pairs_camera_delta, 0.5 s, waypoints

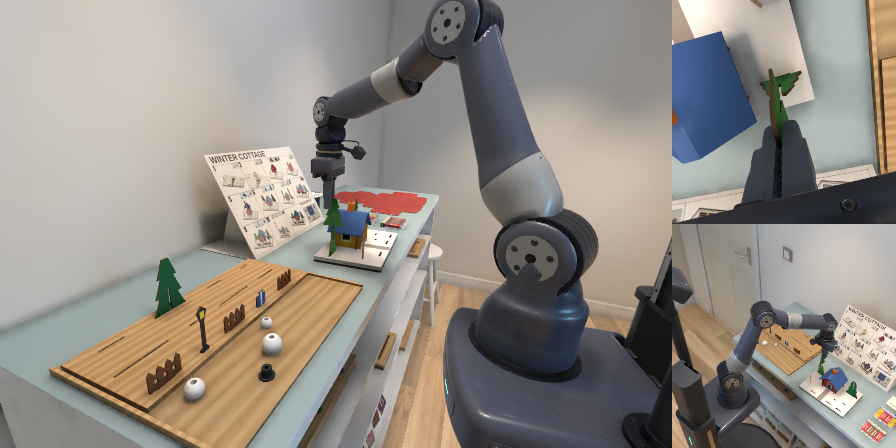R -19 -52 840, -3 95 30, -33 27 -90, 2. Base. Camera 356, 3 -95 -30

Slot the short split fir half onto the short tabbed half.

position x=-1 y=+28 z=+8 grip=-2 | base forward=+0 left=+0 turn_left=+0.0
